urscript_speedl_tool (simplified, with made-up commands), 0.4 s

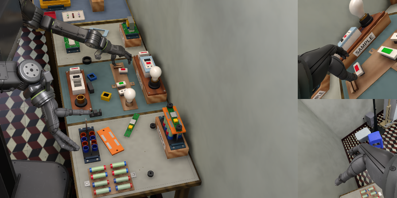R -130 809 672, 92 39 -2, -20 44 -88, 81, tips 13 -10 103, 18 89 104, 3 90 105, -11 90 102, -24 88 86. L -54 1265 1490, 23 97 9, -97 24 -10, 59, tips 13 -4 104, 20 -75 105, 5 -75 105, -8 -34 55, -18 -33 50. Base. Camera 1339, 5 71 70, 100 -6 0

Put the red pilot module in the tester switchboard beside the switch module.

right: speedl(in_tool([0.000, 0.000, 0.001, 0.00, 0.00, 0.00]), a=5)
right: rq_move(0)
right: set_thumb([0.000, 0.000, 0.000])
right: set_index([0.000, 0.000, 0.000])
right: set_middle([0.000, 0.000, 0.000])
right: set_ring([0.000, 0.000, 0.000])
right: set_little([0.000, 0.000, 0.000])
left: speedl(in_tool([0.001, -0.002, 0.025, -0.19, 0.05, 0.01]), a=5)
left: rq_move(69)
left: set_thumb([0.000, 0.000, 0.000])
left: set_index([0.000, 0.000, 0.000])
left: set_middle([0.000, 0.000, 0.000])
left: set_ring([0.000, 0.000, 0.000])
left: set_little([0.000, 0.000, 0.000])
set_base([0.000, 0.000, 0.000])
